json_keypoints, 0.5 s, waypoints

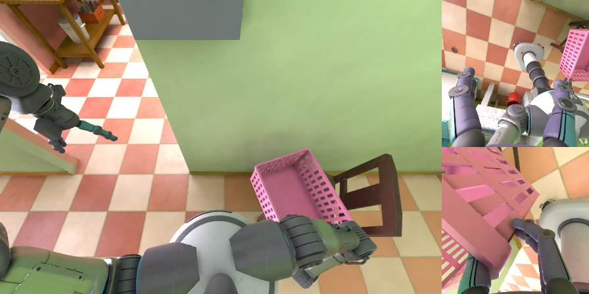R -35 -311 689, 33 -26 -91, -72 55 -43, 0, tips 0 -7 94, 8 2 95, -8 4 97. L 284 211 1283, 0 0 -100, 0 -100 0, 83, tips 0 50 96, 8 -49 97, -8 -49 97. Camera 45 -14 1592, 48 -10 -87, -21 -98 0
{"right": {"points": [-74.9, -279.9, 797.5, -27.6, -317.0, 693.1, -41.9, -306.0, 684.6], "thumb": [0.0, -7.2, 94.0], "index": [7.6, 1.8, 95.4], "middle": [-7.6, 3.9, 96.6]}, "left": {"points": [283.5, 211.2, 1402.8, 283.6, 159.5, 1282.8, 283.5, 262.7, 1282.8], "thumb": [0.0, 50.0, 96.0], "index": [7.6, -49.3, 96.7], "middle": [-7.6, -49.3, 96.7]}}

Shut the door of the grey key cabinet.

{"right": {"points": [-66.2, -271.8, 796.6, -11.8, -305.1, 694.4, -27.4, -295.8, 685.2], "thumb": [0.0, 21.8, 67.0], "index": [7.6, -24.2, 74.4], "middle": [-7.6, -24.1, 73.6]}, "left": {"points": [283.3, 211.5, 1402.7, 283.5, 159.9, 1282.7, 283.4, 263.1, 1282.7]}}
